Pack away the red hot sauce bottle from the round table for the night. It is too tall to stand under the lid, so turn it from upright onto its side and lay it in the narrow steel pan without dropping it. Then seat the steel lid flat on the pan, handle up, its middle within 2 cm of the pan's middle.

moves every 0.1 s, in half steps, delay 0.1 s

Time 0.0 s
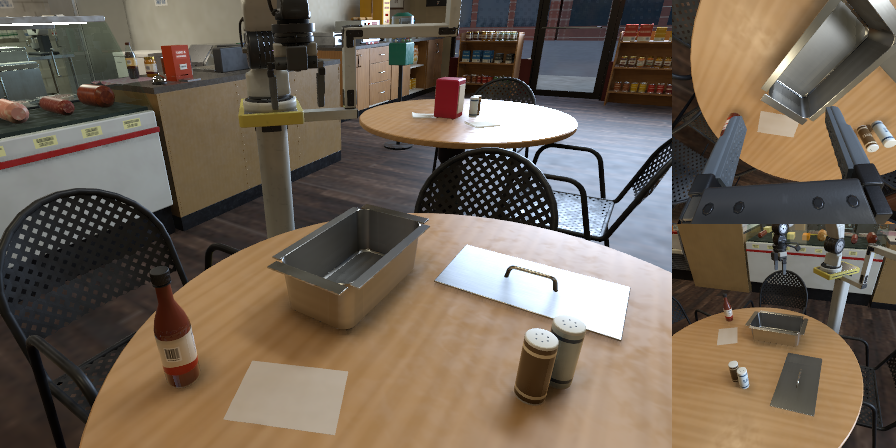C525 R478532439500600500598500518068

hold
R493508492496502499500
R483522476489506498500
R466542455479510495500
R451562435468514493500
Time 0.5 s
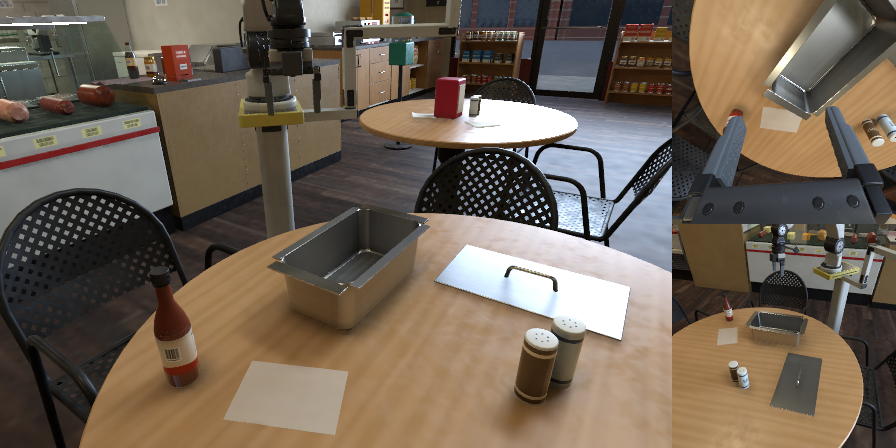C525 R475535436501600494599500515068

R440576424459516492500
R437580421455516493500
R435580422454514496500
R433578422452514498500
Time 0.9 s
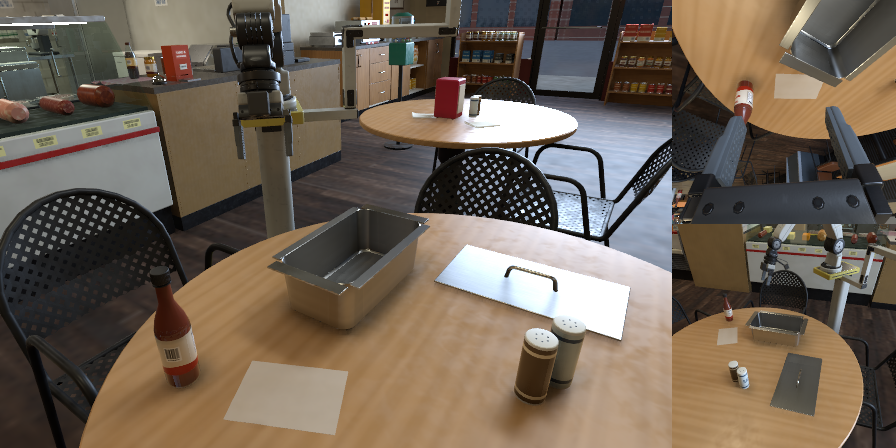C525 R463551420504594465600497505068

R433580422453514500500
R435580422454512502500
R435580422455510504500
R439580422453510505500
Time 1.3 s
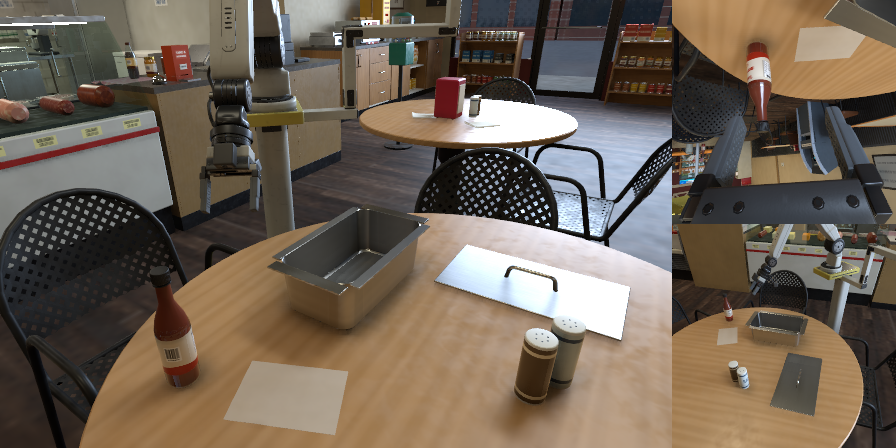C525 R449568403500577436600497497068

R448578423453508505500
R457572429455506506500
R470558443462502507500
R486538461472500506500
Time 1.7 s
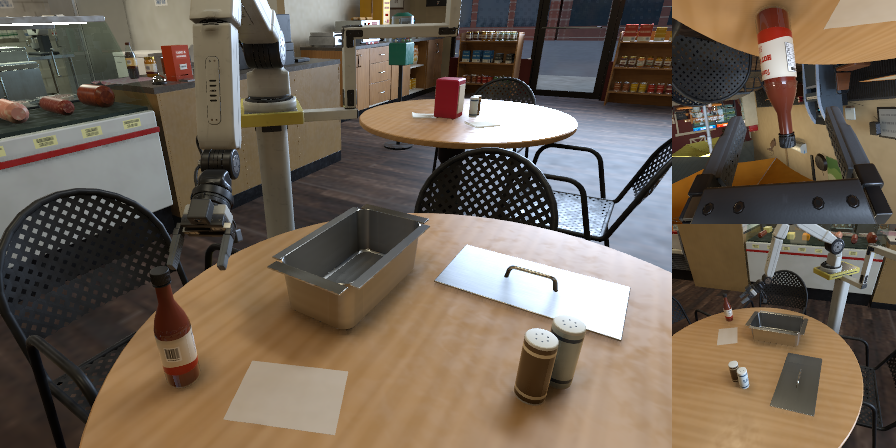C525 R439583388494553415600499492068

R495520476484500502500
hold
hold
R499502498
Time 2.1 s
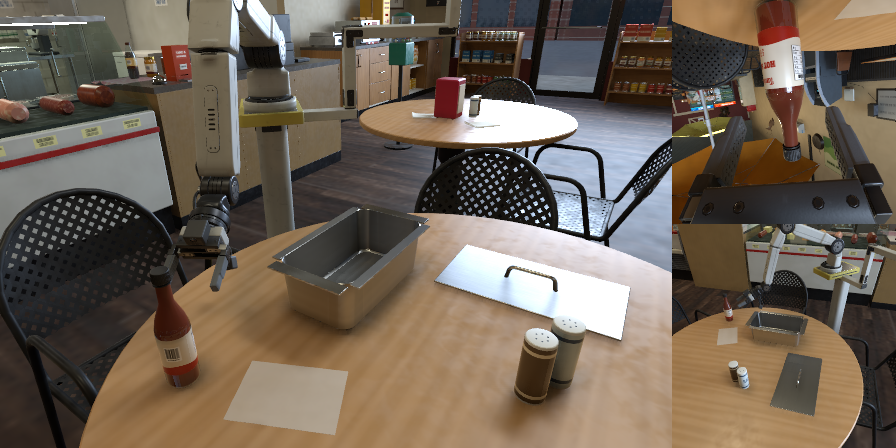C525 R438587384493544410600500492068

R499508485
R497516469
R496526448
R495532434
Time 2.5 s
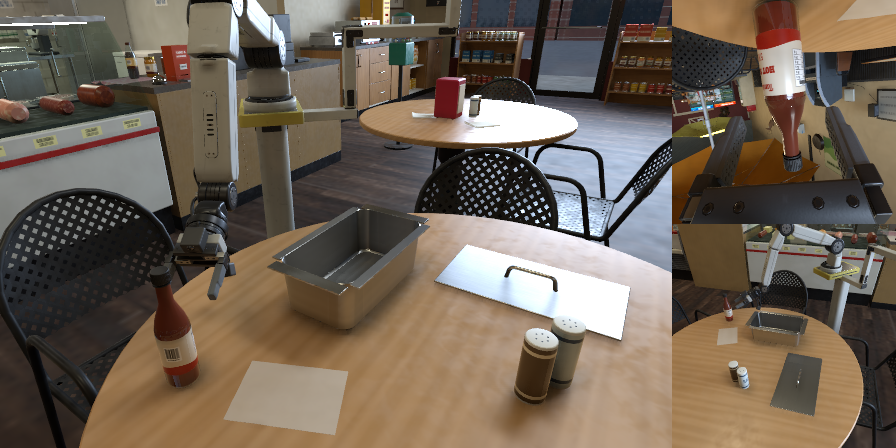C525 R437589379493544410600500492068

R495532434
R496528444
R498520460
R499512475
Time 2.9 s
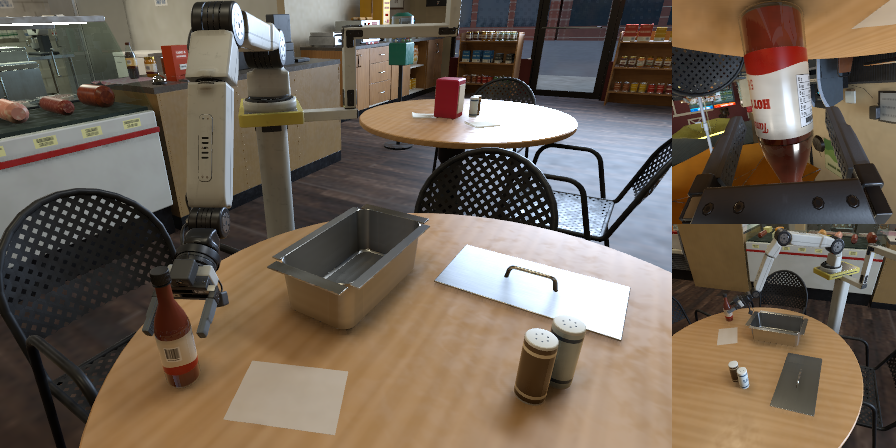C525 R436596366493544410600500492068

R498506488
hold
hold
hold
R500500500500500500460
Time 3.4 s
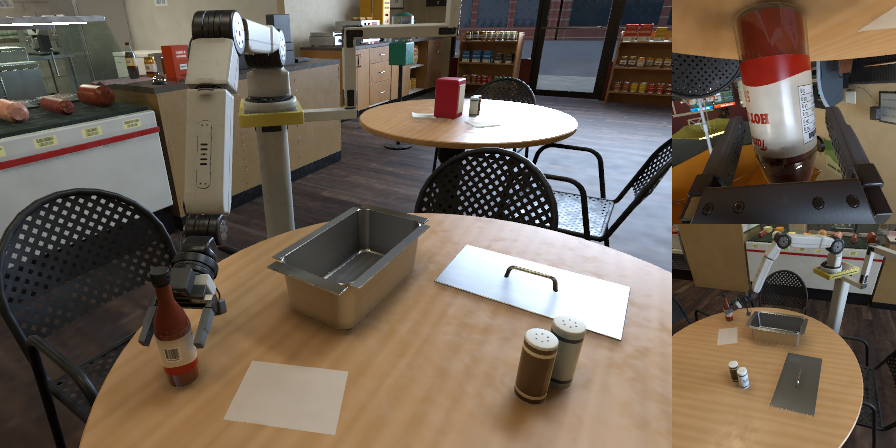C525 R436597364493544410600500492068

R500500500500500500460
R500500500500500500460
R500500500500500500460
R500500500500500500490
R500500500500500500490
R502488499500500500490
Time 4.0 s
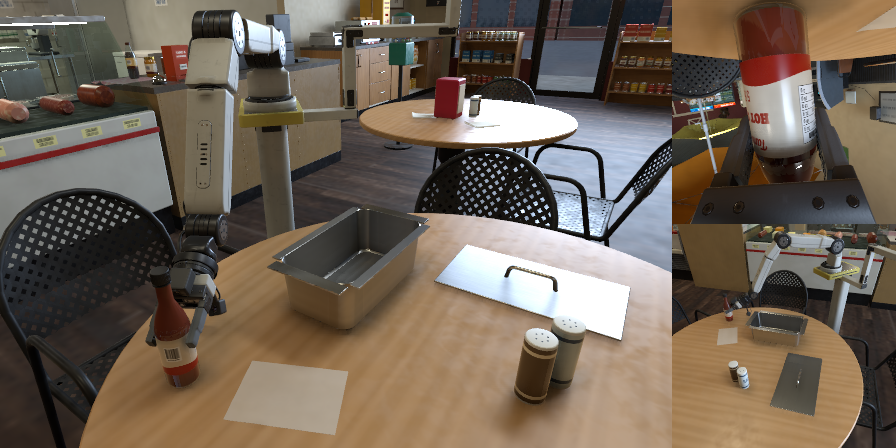C525 R436597364493544410600500492046

R503468501
R507436506507502495500
R516406515519506489500
R532396529531510480500
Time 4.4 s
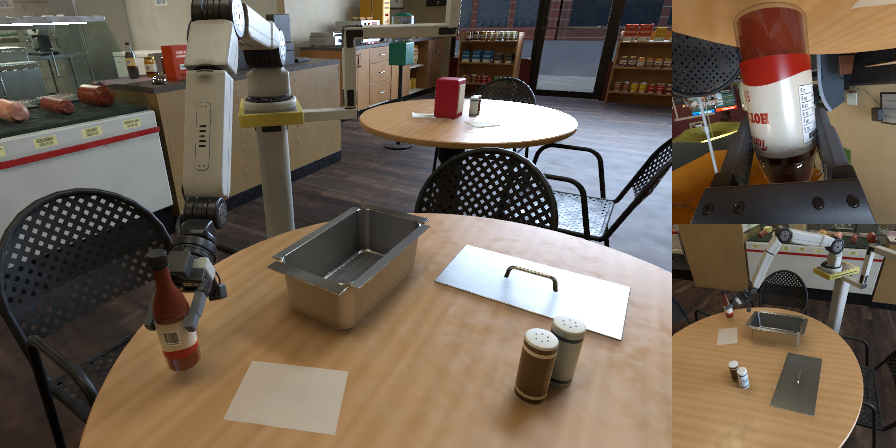C525 R438585366493550414599497490046

R551402547539512473500
R568420563545512471500
R583438574548510469500
R590458584549508471500
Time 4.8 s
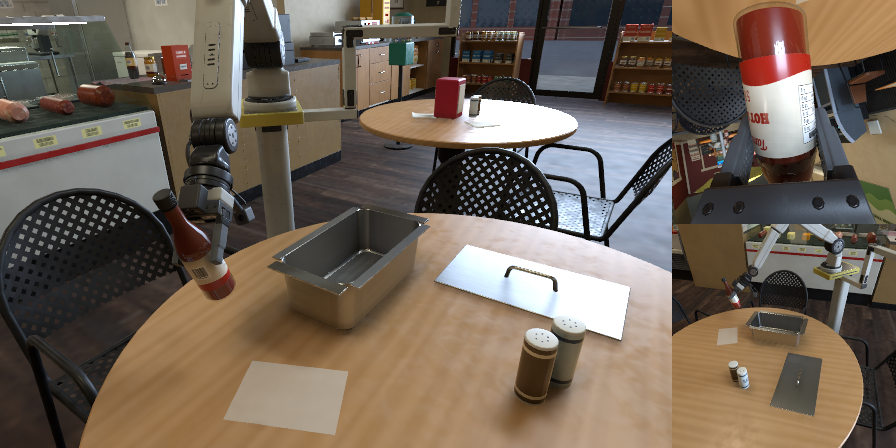C525 R448569376498572431597484480046

R594472589550508473500
R600486591551508475500
R600496593551508477500
R601508595552506479500
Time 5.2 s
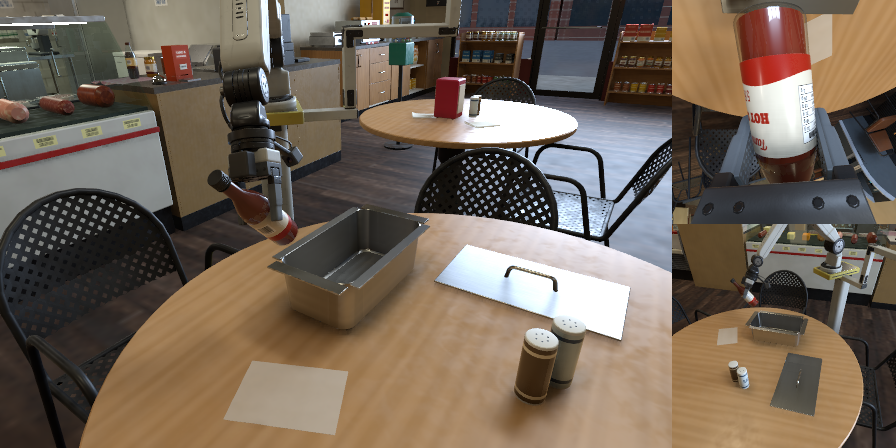C525 R471565397512593465590475465046

R598516594553506483500
R596524593557506486500
R595532591555506488500
R589542587557506492500
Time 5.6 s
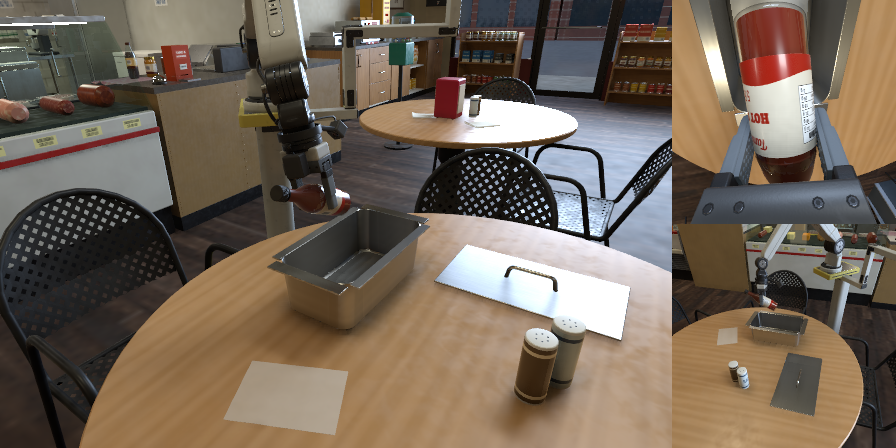C525 R488568414520598497586481454046

R578550578556508495500
R558546560548508497500
R537536537535508498500
R518524519521506499500
